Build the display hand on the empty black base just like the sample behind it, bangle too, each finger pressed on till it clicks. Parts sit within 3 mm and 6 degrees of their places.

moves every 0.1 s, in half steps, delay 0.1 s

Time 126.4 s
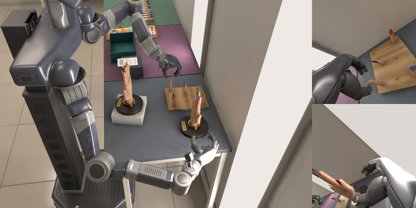C544 R547734443493506600600501507055t515512624i524582626m506582625r490541566l479539560e448727402 L517732545498599511406502466035t515478624i524429625m507428625r490460566l478461559e469665604

hold
L497516503t500495500i500505500m500504500
L496532504
L496544504i500506500m500504500
L497550506t500496500i500506500m500504500e504524496
L497552506i500506500m500504500
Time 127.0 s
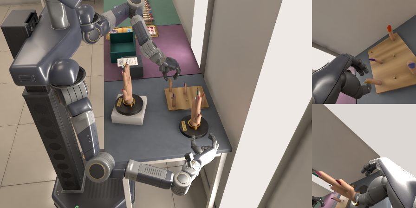C544 R547734443493506600600501507055t515512624i524582626m506582625r490541566l479539560e448727402 L517738546498599511406502466026t515474624i524434626m507432625r490460566l478461559e469669604

L497548506t500496500i500506499m500504500
L497542506t500496500i500506499m500504500
L497534506t500496500i500505500m500504500
L499518504t500496500m500504500
Lt500496500i500504500m500504500
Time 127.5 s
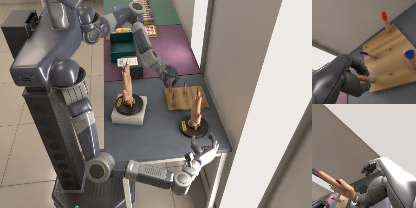C544 R547734443493506600600501507055t515512624i524582626m506582625r490541566l479539560e448728402 L517750547498599511406502466014t515469624i524442625m506438625r490460566l478461559e469676604

Lt500501500i499499500m500504500
Lt500499500i499501500m499500500
Lt501494498i499503499m500501499l501500500
Lt501489497i499506498m500502498r500500497l501499498
Lt501489497m500504498
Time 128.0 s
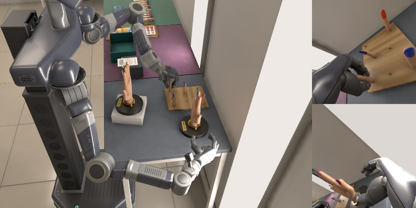C544 R547734443493506600600501507055t515512624i524582626m506582625r490541566l479539560e448728402 L517751547499599511406502466011t515468625i524443626m506441625r490460566l478461559e469676604

Li499506498r500500497l501500497
L497490500t501485495i498509497m499506497r500500497l501500498e504488496
L497472500t502480493i498511496m499509497l500500498
L500450497t502479492m500509496r500500497l500500498
L501430493501500501500i497511495m500509496l500500498
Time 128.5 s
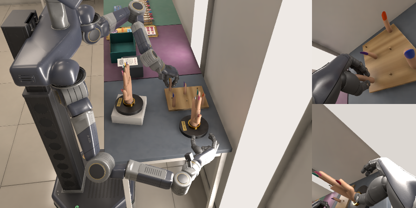C544 R547734443493506600600501507055t515512624i524582626m506582625r490541566l479539560e448727402 L517749547499599511406503466007t515465624i524445626m506442625r490460561l479460556e469674604

L512424469r500499497l500499498e524462473
L528430434t501485495i498508497m499507497l500499498e550466445
L539438409t501484495i498509497r500499498l500499498e565478420
L542442397r500499498l500499498e563482410
L544442393500502500500t501485495m500507497e558482402
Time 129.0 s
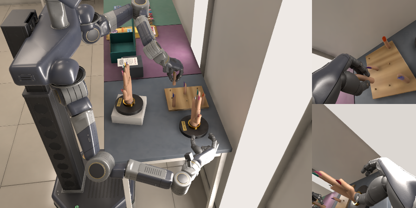C544 R547734443493506600600501507055t515512624i524582626m506582625r490541566l479539560e448727402 L521732537498599512406502466007t515465624i524445625m506442625r490459558l478459553e478666594

L544442393i498508497r500499499e549482399
L544446396e539480397
L544450399499502499500
L542454403
L539460406t502483494i498510496m500508496r499499500
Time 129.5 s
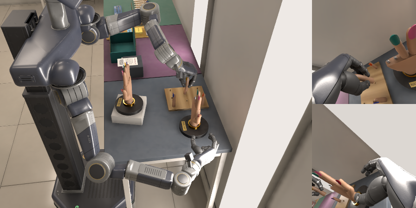C544 R547734443493506600600501507055t515512624i524582626m506582625r490541566l479539560e448728402 L535716505497599512405502467007t514465624i524445626m506442625r490458556l478458551e490661567

L532470421t502481493i498511496m500509496e507490410
L523486447t502478491i498512495m500510495
L513496473t502482493i498510496m500508496
L504502493t502485495i498508497m500507497
Li497507497
